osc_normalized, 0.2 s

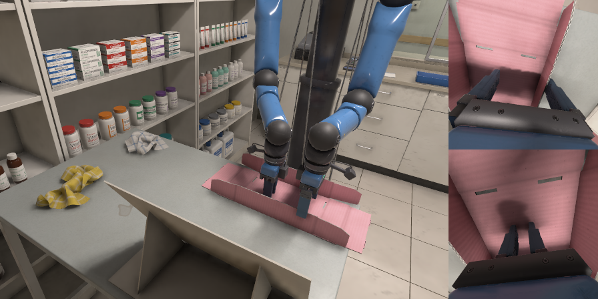R 481 25 835, 0 0 -100, -100 0 0, 24. L 527 160 881, 1 0 -100, 100 -2 1, 94. Base. Camera 1242 257 1439, -76 -41 -50, -50 87 4

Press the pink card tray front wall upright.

[0.000, 0.000, 0.000, 0.000, 0.000, 0.000, 0.47, -0.061, 0.004, -0.005, 0.000, 0.000, 0.000, -1.00, 0.000, 0.000, 0.000]
